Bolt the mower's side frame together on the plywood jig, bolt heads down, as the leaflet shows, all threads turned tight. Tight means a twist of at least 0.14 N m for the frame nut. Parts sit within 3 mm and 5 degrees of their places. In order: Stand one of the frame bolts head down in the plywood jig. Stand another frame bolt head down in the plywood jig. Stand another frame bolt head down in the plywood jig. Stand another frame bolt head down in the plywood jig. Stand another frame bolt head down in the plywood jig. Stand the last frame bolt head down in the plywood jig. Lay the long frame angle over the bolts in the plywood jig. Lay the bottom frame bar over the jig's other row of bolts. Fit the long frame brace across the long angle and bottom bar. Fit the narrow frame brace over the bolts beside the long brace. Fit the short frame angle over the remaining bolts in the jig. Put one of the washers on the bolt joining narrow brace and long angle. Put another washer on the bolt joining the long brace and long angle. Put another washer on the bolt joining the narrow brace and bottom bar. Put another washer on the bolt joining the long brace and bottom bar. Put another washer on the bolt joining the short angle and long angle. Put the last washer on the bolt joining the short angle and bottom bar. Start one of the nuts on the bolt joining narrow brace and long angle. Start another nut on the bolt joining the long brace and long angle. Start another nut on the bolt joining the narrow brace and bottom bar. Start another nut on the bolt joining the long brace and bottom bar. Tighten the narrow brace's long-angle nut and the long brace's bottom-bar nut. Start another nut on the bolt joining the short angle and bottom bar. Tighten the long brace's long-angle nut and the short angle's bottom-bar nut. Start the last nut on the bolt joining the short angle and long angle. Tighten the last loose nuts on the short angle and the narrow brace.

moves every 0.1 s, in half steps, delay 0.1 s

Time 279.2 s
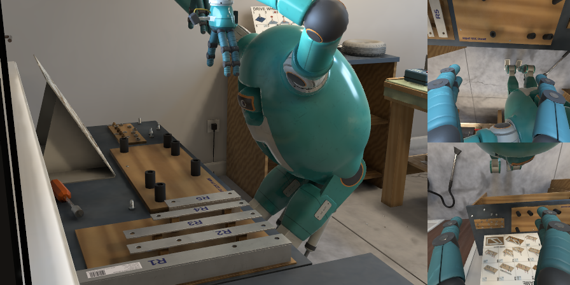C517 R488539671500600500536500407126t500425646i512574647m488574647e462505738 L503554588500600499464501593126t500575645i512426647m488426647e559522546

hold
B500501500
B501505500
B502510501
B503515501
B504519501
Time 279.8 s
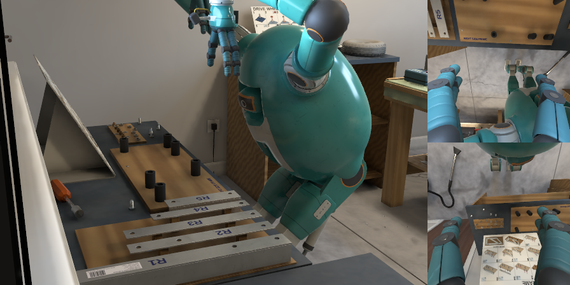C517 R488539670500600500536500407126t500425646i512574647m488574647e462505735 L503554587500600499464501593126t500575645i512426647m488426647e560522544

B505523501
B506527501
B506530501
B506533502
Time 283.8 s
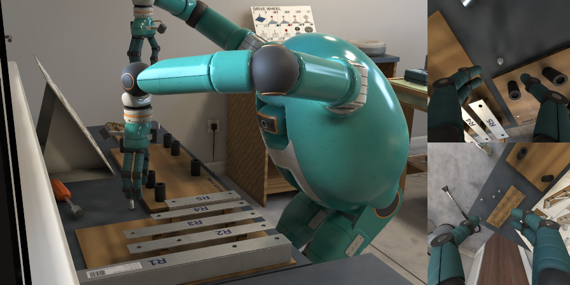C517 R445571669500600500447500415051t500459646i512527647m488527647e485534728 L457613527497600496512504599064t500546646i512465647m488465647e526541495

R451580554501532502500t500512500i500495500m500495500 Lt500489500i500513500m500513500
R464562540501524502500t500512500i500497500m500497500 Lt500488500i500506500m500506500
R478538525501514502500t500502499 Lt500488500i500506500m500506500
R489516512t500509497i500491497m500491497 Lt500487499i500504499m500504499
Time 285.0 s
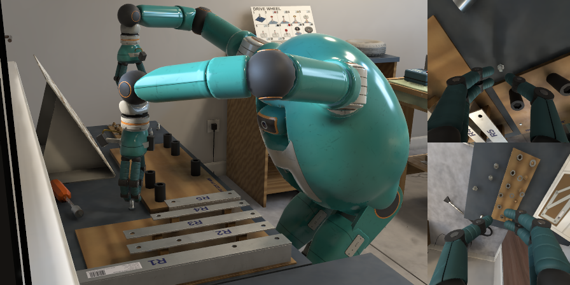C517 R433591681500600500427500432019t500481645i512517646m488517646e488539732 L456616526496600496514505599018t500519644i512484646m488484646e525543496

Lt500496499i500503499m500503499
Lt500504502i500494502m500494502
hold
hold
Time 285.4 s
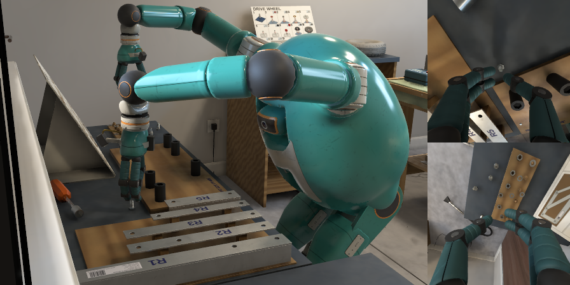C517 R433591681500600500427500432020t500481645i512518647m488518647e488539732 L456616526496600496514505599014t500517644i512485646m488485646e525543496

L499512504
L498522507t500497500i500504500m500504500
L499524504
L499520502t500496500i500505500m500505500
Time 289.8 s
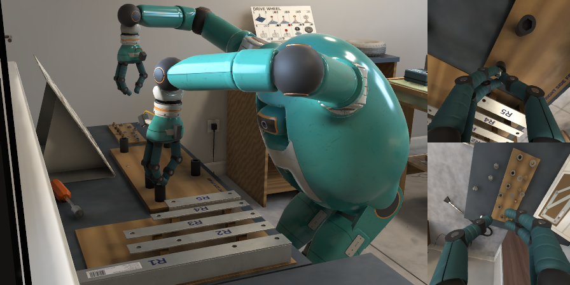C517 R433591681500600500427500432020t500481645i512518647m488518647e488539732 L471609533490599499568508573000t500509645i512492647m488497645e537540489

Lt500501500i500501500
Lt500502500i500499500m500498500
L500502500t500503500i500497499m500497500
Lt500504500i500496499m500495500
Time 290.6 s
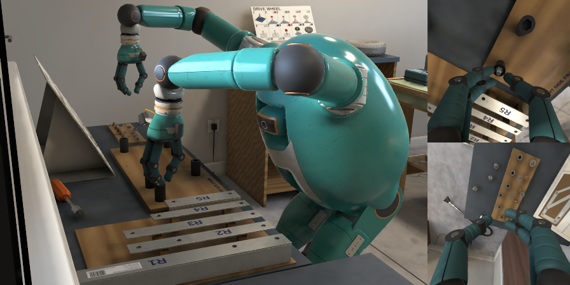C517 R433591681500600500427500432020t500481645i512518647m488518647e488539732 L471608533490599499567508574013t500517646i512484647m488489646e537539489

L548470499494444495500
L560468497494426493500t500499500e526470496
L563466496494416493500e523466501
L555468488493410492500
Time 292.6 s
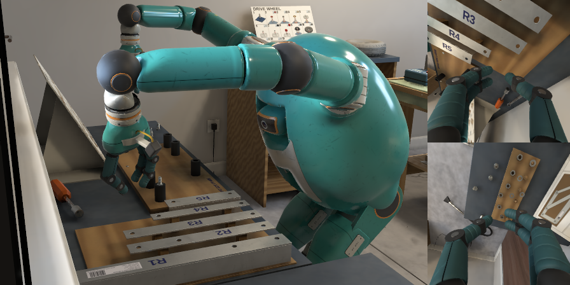C517 R433591681500600500427500432020t500481645i512518647m488518647e488539732 L459593484497594533436524427021t500519646i512482647m488482647e532539492

L454512436509410503500
L455520440507410504500
L455528447504412505500
L456538450502410508500
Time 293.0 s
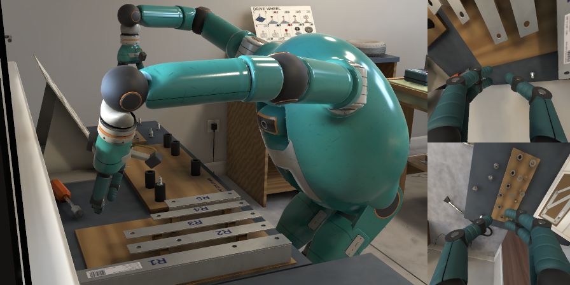C517 R433591681500600500427500432020t500481645i512518647m488518647e488539732 L449597471472592528495528404021t500519646i512482647m488482647e530544492

L457544454501410510500e521494486
L460552456500410508500
L459554460500412508500
L463552465498420509500
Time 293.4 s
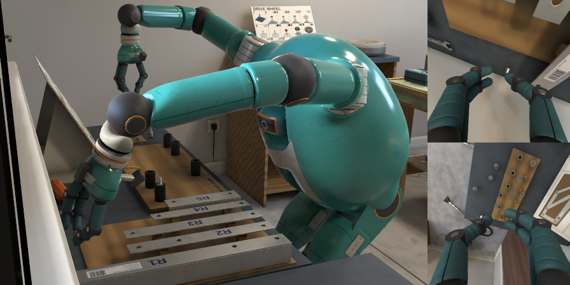C517 R433591681500600500427500432020t500481645i512518647m488518647e488539732 L440605461456590506548529417021t500519646i512482647m488482647e533544490

L467544472498432507500
L477530480499450504500
L486520487499468504500
L494508493
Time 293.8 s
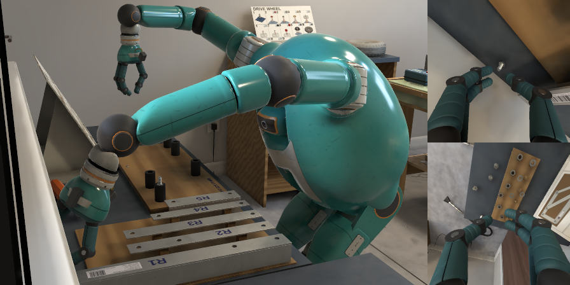C517 R433591681500600500427500432020t500481645i512518647m488518647e488539732 L433615454454587481582533453021t500519646i512482647m488482647e527545493

L498502499500496500500
hold
hold
hold
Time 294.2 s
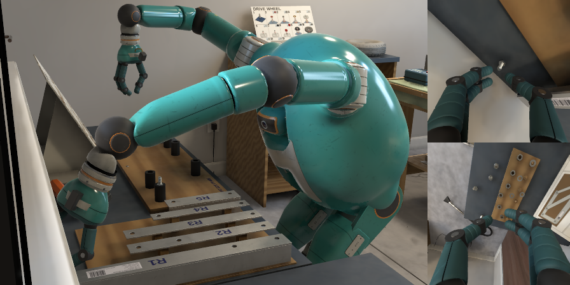C517 R433591681500600500427500432020t500481645i512518647m488518647e488539732 L432616454454586479583533456021t500519646i512482647m488482647e526546494

L498510499
L494518500t500495500i500505500m500504500
L496520501t500494500i500506500m500505500
L498516501m500505500
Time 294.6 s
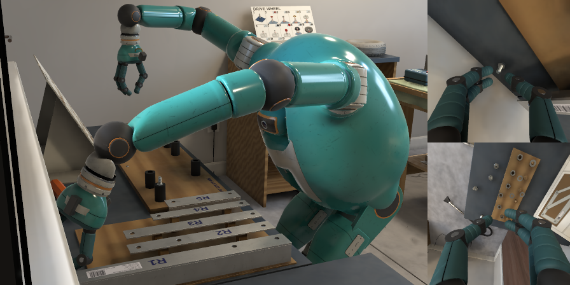C517 R433591681500600500427500432020t500481645i512518647m488518647e488539732 L432618453454587479583533456019t500519646i512482647m488482647e525547494

L500510500t500494500i500506500m500505500
Lt500494500i500506500m500505500
Lt500494500i500506500m500505500
Lt500494500i500506500m500506500
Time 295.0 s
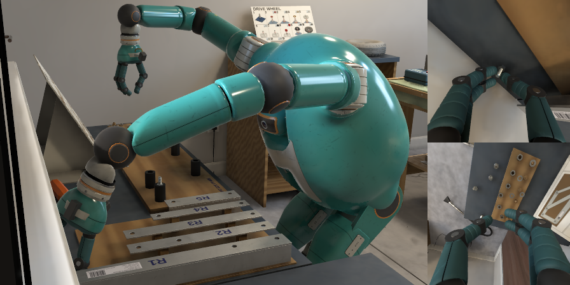C517 R433591681500600500427500432020t500481645i512518647m488518647e488539732 L431620454454587479583533456004t500510646i512490647m488489647e525549495

Lt500499500i500501500m500506500
Lt500497498i500504498m500501499
Lt500495497i500506497m500502498
Lt500494497i500507497
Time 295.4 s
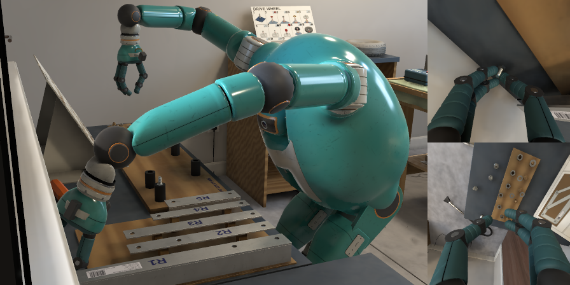C517 R433591681500600500427500432020t500481645i512518647m488518647e488539732 L431620454454587479583533456000t500509646i512491648m488494646e525549495

Lt500494498m500502499
hold
L501498502i500507497
L504484513500506500500
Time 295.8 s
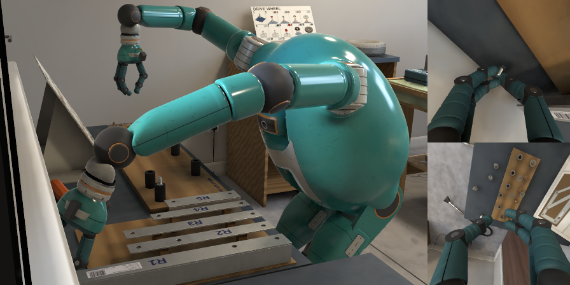C517 R433591681500600500427500432020t500481645i512518647m488518647e488539732 L431620454454587479583533456000t500507645i512491647m488495645e525549495

L509468531500516500500
L519462563500530500500
L528464596500544500500
L535464611501552502500
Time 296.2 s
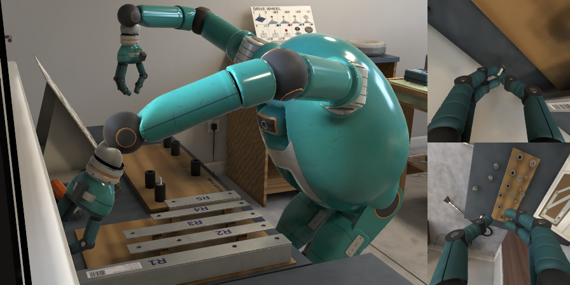C517 R433591681500600500427500432020t500481645i512518647m488518647e488539732 L434614464452587487575533442000t500507645i512491647m488495645e530542492

L535462613500556500500
L533462613500556500500
L534466615500558500500
L534470617502558499500e526486495
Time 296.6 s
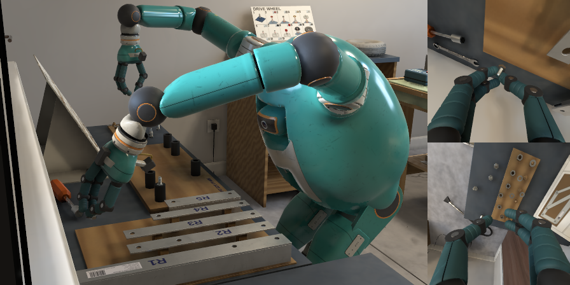C517 R433591681500600500427500432020t500481645i512518647m488518647e488539732 L442606489450586507545533417000t500507645i512491647m488495645e543534488

L534476617502556499500
L533484618500554500500
L533494618500554500500
L534498621502556499500
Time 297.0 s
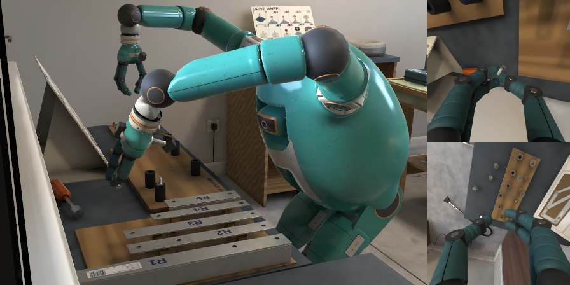C517 R433591681500600500427500432020t500481645i512518647m488518647e488539732 L450601516458587527507533406000t500507645i512491647m488495645e547532487

L533500618502554499500
L533500618500554500500
L531500612500552500500e462496520
L525500586500540500500
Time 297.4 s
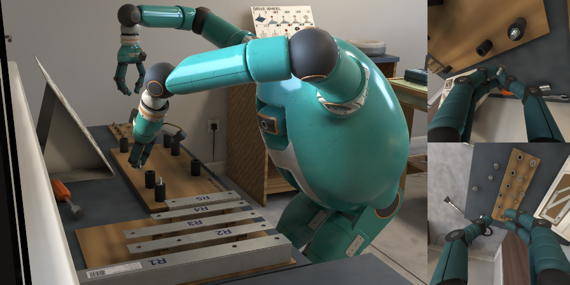C517 R433591681500600500427500432020t500481645i512518647m488518647e488539732 L457601542472587542469533411000t500507645i512491647m488495645e542532489

L516500556502526499500
L508500529502514499500
hold
hold
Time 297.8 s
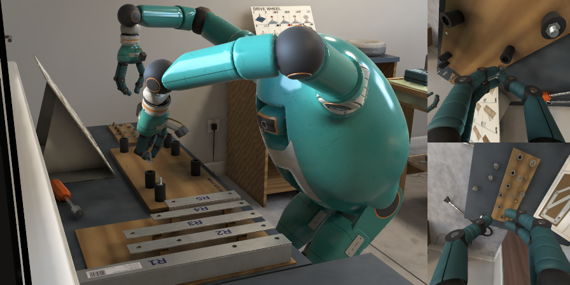C517 R433591681500600500427500432020t500481645i512518647m488518647e488539732 L461601553480586546454533418000t500507645i512491647m488495645e537532491

hold
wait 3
L498512501501510498500
L496524501505520494500
L496526501505520494500
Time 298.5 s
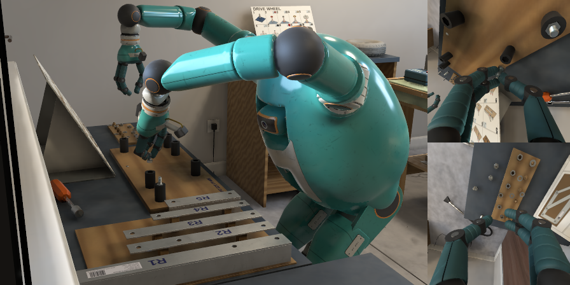C517 R433591681500600500427500432020t500481645i512518647m488518647e488539732 L461602553482586547452534419000t500507645i512491647m488495645e536533492

L499522502503514495500
L501518502
L500514500
L499512498
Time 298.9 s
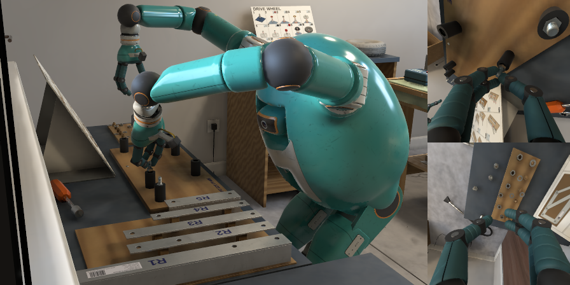C517 R433591681500600500427500432020t500481645i512518647m488518647e488539732 L460607554491586551445538426000t500507645i512491647m488495645e532538492

L500510500
hold
hold
Lt500498499
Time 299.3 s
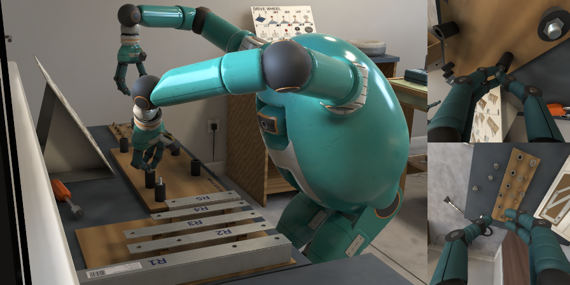C517 R433591682500600500427500432020t500481645i512518647m488518647e488539732 L460609554490586551445538426000t500506645i512491647m488495645e532538492

hold
hold
L501490498
L501474498
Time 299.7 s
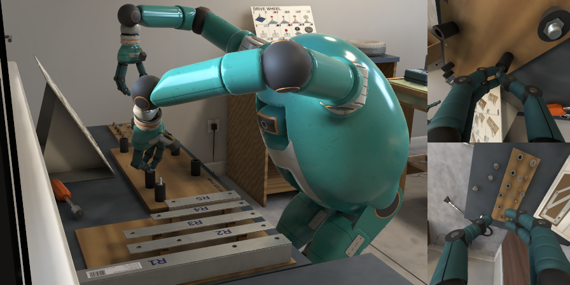C517 R433591682500600500427500432020t500481645i512518647m488518647e488539732 L460609554490586551445538426000t500506645i512491647m488495645e532538492

L500466500
L501472502
L500484500
L500494500
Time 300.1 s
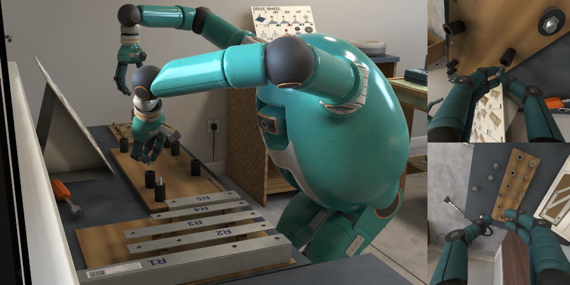C517 R433591681500600500427500432020t500481645i512518647m488518647e488539732 L460603554490586551445538425000t500507645i512492647m488495645e533536492

hold
hold
hold
L500514500506500505500
L500526500509498508500
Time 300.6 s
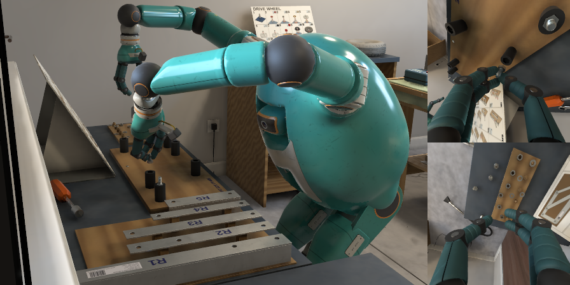C517 R433591681500600500427500432020t500481645i512518647m488518647e488539732 L460602554490586551445538425000t500507645i512492647m488495645e533536492

L499526498508498506500
L500518500
L500514500
L500510500
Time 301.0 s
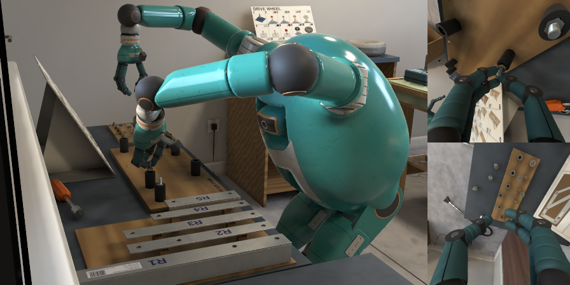C517 R433591681500600500427500432020t500481645i512518647m488518647e488539732 L460607554487583555444540427000t500507645i512492647m488495645e534540490

L500508500
L500508500
hold
hold
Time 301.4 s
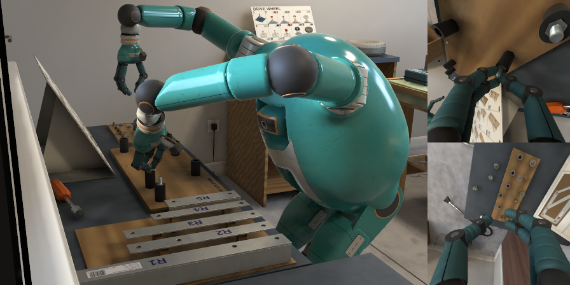C517 R433591681500600500427500432020t500481645i512518647m488518647e488539732 L460609554487582555444540427000t500507645i512492647m488495645e534540490

hold
Li500508497
hold
hold
R516498504500484500500 Lt500499500i500504499
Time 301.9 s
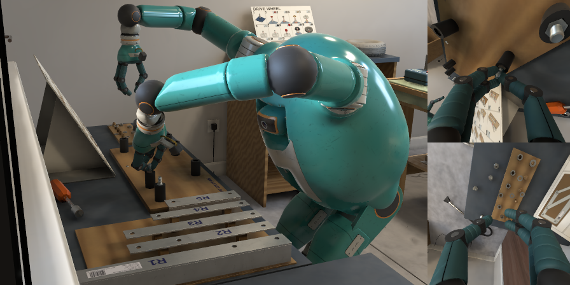C517 R433591682500600500427500432020t500481645i512518647m488518647e488539732 L460609554487582555444540427000t500506645i512492647m488495645e534540490

R533500507498464501500 Lt500499500i500501500
R547514509498444499500 Lt500502500i500499500m500498500
R551534512498426499500 Lt500503500i500497499m500497500
R545560510496414499500 Lt500505500i500496499m500495500
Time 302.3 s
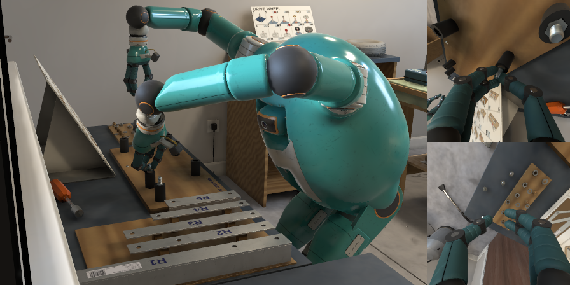C517 R439592683500600499447499415020t500481645i512518647m488518647e493541735 L460609554487582555444540427000t500506645i512490648m488495645e534540490

R538578510495410497500e530518518 L501500498t500501500i500501499m500499500
R531582507497416497500e518516511 L505486490498496499500t500511501i500494500m500492501
R524578505498424499500 L510472478496492499500t500522501i500486500m500484501
R518558503498446499500 L522472448491484497500t500527500i500480500m500477501
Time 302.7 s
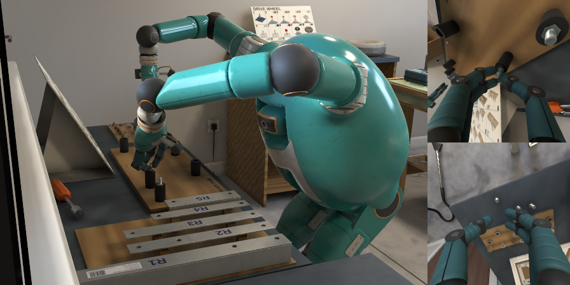C517 R448607685503600497508497400020t500481645i512518647m488518647e500544739 L461608553486583554445539426003t500510645i512488647m488491645e535540490

R511536503498466499500 L535480413486476494500t500518500e563472479
R506516500500482500500 L542486396485472492500t500508500e575472478
L546490388483468491500t500501500
R498500501500500500500 L546494386482468489500
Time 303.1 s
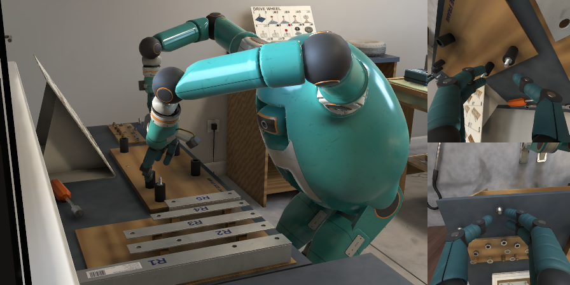C517 R451616685505600497538495407020t500481645i512518647m488518647e501544739 L469603533481589542463533413048t500534645i512469647m488469646e548534486

L546498388483468486500
R500500500 L544498387483468486500
L545500385483468486500
L545502385483468486500
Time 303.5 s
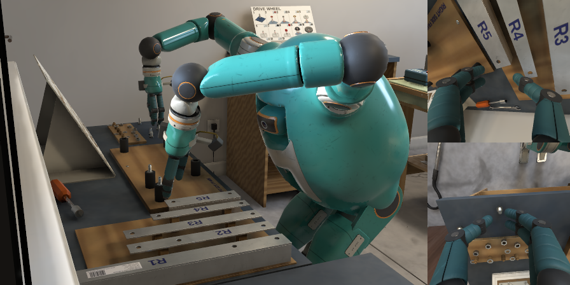C517 R451616686505600497537495407020t500481645i512518647m488518647e501544739 L479602507481595525488523403048t500533645i512468647m488468646e562534482

L546504386485468484500e532500497
L544508387487468483500e520500498
L542514388487466483500e514504498
L541524392489468483500
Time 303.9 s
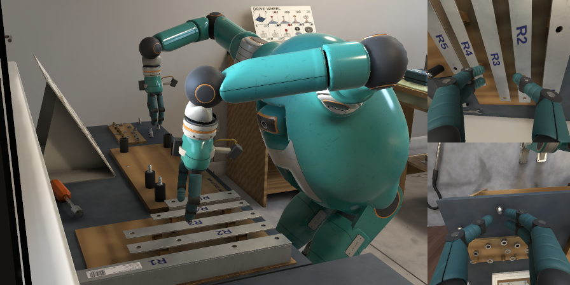C517 R451616686505600497537495407020t500481645i512518647m488518647e501544739 L489603481488599511515513402048t500533645i512468647m488468646e570534481

L538526397491470482500
L529522421492476486500
L520514448493484492500
L511508474
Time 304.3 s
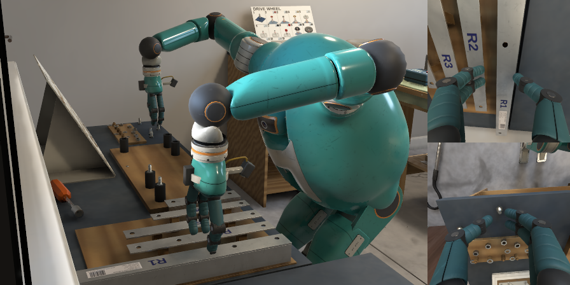C517 R451616685505600497537495407020t500481645i512518647m488518647e501544739 L497608461498600503535504407048t500533645i512468647m488468646e570536481

L502502493498498499500
hold
hold
hold
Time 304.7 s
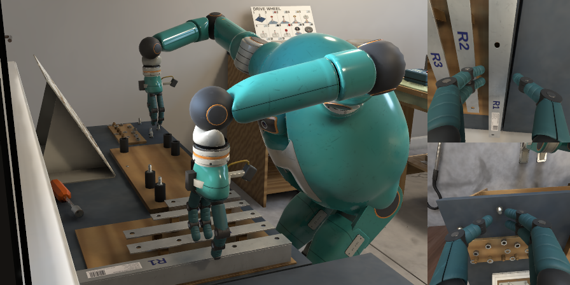C517 R451616686505600497537495407020t500481645i512518647m488518647e501544739 L498609459499600502537502407048t500533645i512468647m488468646e569537481

L500500500
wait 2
R504508499
R508514498t500504500i500496500m500496500
R506518498t500505500i500495500m500495500
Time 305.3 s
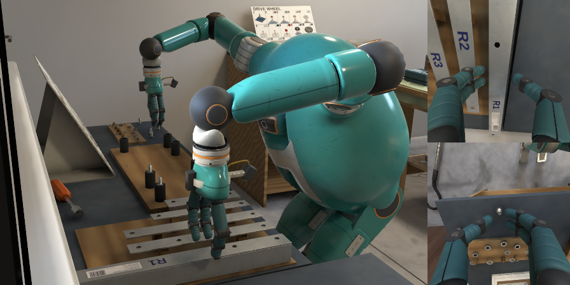C517 R452617685505600497537495407020t500481645i512518647m488518647e501544739 L498609459499600502537502407048t500533645i512468647m488468646e569537481

R502516499i500495500m500495500
R500510500t500505500i500495500m500495500
Rt500505500i500495500m500495500
Ri500495500m500495500
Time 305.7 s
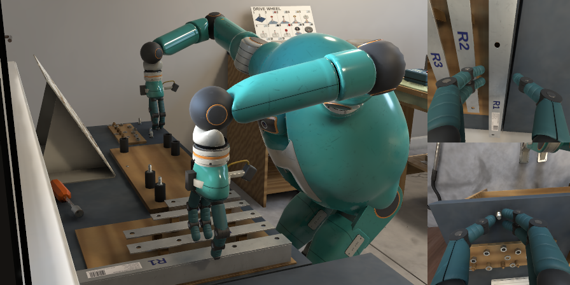C517 R452620685505600497537495407010t500486645i512513647m488513647e500544739 L498609459499600502537502407048t500533645i512468647m488468646e569537480

Rt500505500i500495500m500495500
Rt500505500i500495500m500495500
Rt500501500i500499500m500499500
Rt500503498i500496498m500498499
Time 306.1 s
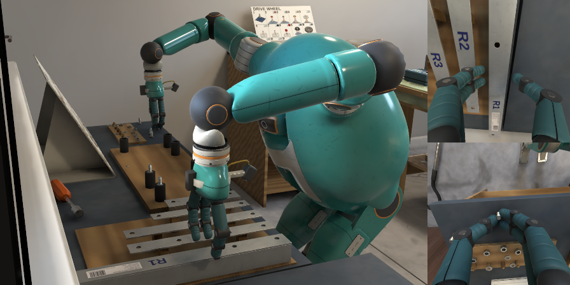C517 R452620685505600497537495407000t500491646i512509647m488507647e500544739 L498609459499600502537502407048t500533645i512468647m488468646e569537480

Rt500504497i500495497m500498498
Rt500506497i500493497m500496498
Rt500505498i500494498
R501496498
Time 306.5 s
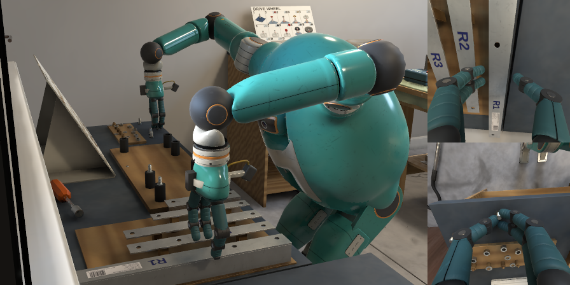C517 R452620685505600497537495407000t500492645i512509647m488504645e500544739 L498609459499600502537502407048t500533645i512468647m488468646e569537480

R504484486
R509470468500502500500
R519464436500504500500
R526462405500504500500
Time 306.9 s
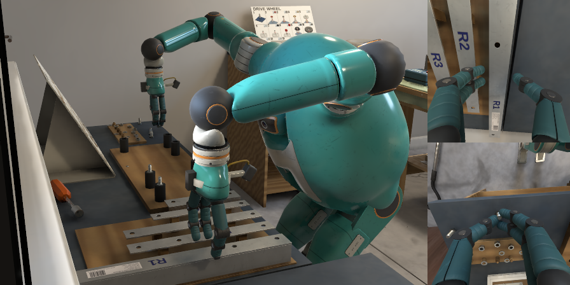C517 R453617682505600497537495407000t500492645i512509647m488503645e499544739 L498609459499600502537502407048t500533645i512468647m488468646e569537480

R532462388500506500500
R535462385500506500500
R535462385500506500500
R535462384498506499500e424458420
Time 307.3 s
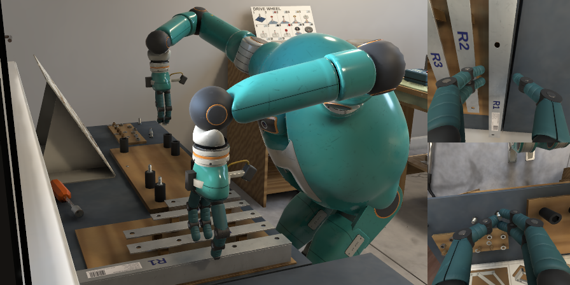C517 R461607656504600497533496406000t500492645i512509647m488503645e485539730 L498609459499600502537502407048t500533645i512468647m488468646e569537481

R535464384498506499500
R535466384498506501500
R536476381500506500500
R536486381499506498500e450460379
